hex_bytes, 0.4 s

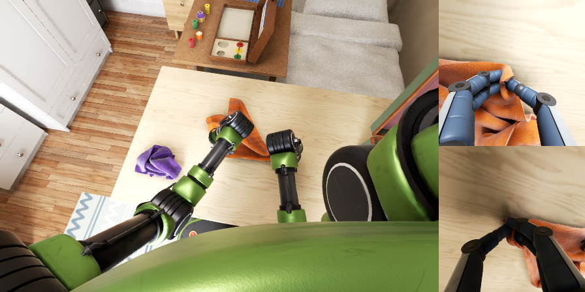R 237 803 304, -9 99 10, -97 -6 -22, 0, tips 0 -8 145, 12 -1 146, -12 5 147. L 11 831 350, 7 100 -1, -99 7 13, 3, tips 0 -3 142, 12 -22 145, -12 -22 145. Base. Head -15 66. Camera 850, 0 91 41, 100 0 0

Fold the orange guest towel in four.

7F580A7A4800800800FFF8008008008008008008008008008077FC7A3800800800FFF8007AC7CA8008527DC80084F7E2800800800800800
